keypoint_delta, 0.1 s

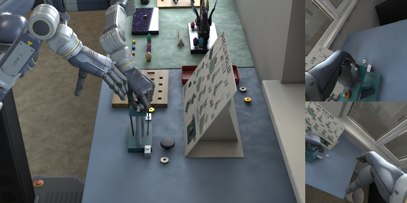R -155 713 1100, 0 100 0, 100 0 -1, 96, tips 15 -12 123, 21 106 124, 4 106 125, -13 107 122, -28 104 102. L -68 940 1330, 4 100 -2, -70 4 71, 6, tips 17 -31 107, 18 -60 109, 6 -44 64, -10 -42 58, -21 -41 52. Base. Camera 1100, -2 56 83, 100 3 0

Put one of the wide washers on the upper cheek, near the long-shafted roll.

R500500500 L500500500497500503503500497t501501500i500499500m500500500r500500500l501501500 B500500500
